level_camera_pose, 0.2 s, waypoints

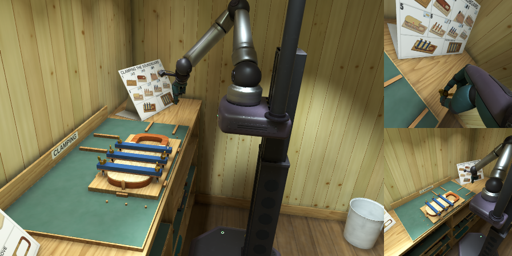R -62 502 1471, 0 100 0, -21 0 98, 5, tips 16 32 124, 15 60 126, 6 45 64, -10 43 56, -22 42 51. Base. Camera 647, 2 41 91, 100 -5 0
R485625618500600500479500598005t500500500i500500500m500500500r500500500l500500500 B500500500

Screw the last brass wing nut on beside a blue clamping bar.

R484626605500600500481500598000t501506499i501494499m500500501r500500501 B500501500
